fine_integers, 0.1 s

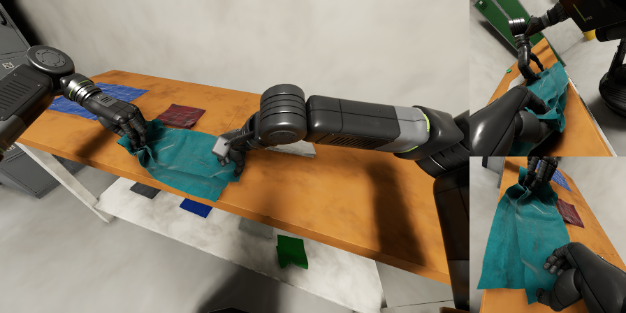R 494 -64 896, 0 0 -100, 87 48 0, 34, tips 15 22 124, 21 71 125, 4 71 125, -12 72 122, -27 74 109. L 590 189 921, -8 -20 -98, 38 90 -21, 0, tips 8 -47 121, 20 -53 126, 3 -59 127, -13 -47 121, -28 -50 109. Head -10 30. Camera 204 -15 1213, 71 -15 -69, -16 -99 4
49431,-6413,89637,15934,27057,-3,3443,1476,2170,12415,2139,7133,12516,419,7094,12530,-1248,7242,12152,-2740,7420,10900,58988,18888,92121,-6181,-30198,3274,0,844,-4684,12079,2019,-5309,12570,336,-5860,12695,-1293,-4746,12131,-2762,-4953,10942,-1707,5192

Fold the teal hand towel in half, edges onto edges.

50749,-7001,89424,15964,27067,-32,3552,1483,2181,12416,2156,7181,12472,407,7268,12614,-1282,7215,12180,-2689,7350,10951,59003,18888,92123,-6182,-30196,3282,0,1839,-6853,10995,1963,-3425,11709,447,-4602,12082,-1287,-4721,12119,-2708,-4990,10880,-1732,5194
